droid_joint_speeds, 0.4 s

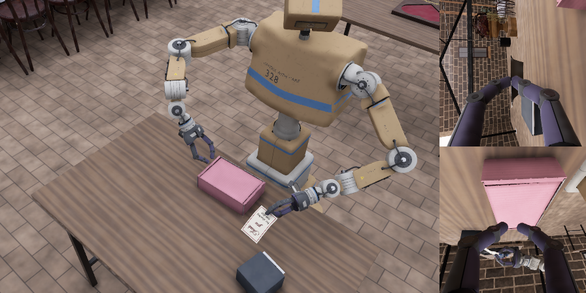R joints 87 26 -97 73 -54 28 -35, 455 -93 154, -9 61 -79, -99 -1 10, 13, tips 0 -15 146, 0 14 147. L joints 28 56 -68 101 20 -5 59, 513 237 146, 85 -49 -19, -21 3 -98, 0, tips 0 4 145, 0 -7 146. Torso joints 545. Base. Camera 1274 591 1282, -56 -43 -71, -64 77 3

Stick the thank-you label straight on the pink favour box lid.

[0.00, 0.00, 0.00, 0.00, 0.00, 0.00, 0.00, 0.89, 0.000, 0.000, 0.000, 0.000, 0.000, 0.000, -0.28, -0.48, -0.18, 0.45, 0.59, -0.65, -0.81, 1.00, 0.000, 0.000, 0.000, 0.000, 0.000, 0.000, -0.001, 0.000, 0.000, 0.000]
